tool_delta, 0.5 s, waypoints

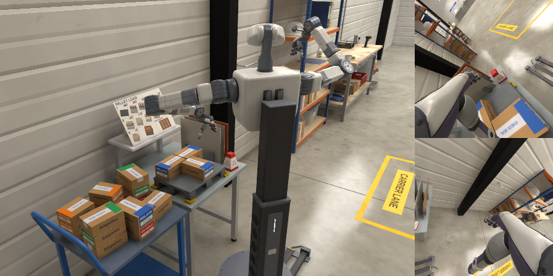R 556 406 2147, 0 100 0, -28 0 96, 96, tips 15 -12 123, 21 106 124, 4 106 125, -13 107 122, -28 104 102. L -8 855 1937, -10 99 7, -66 -2 -75, 96, tips 15 28 114, 21 -121 114, 4 -122 115, -12 -122 112, -28 -118 91. Base. Camera 1202, 0 41 91, 100 1 0

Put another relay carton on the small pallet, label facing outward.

R500500500500500500500 L516652587491502427500t500500500r500500500l500500500 B500500500
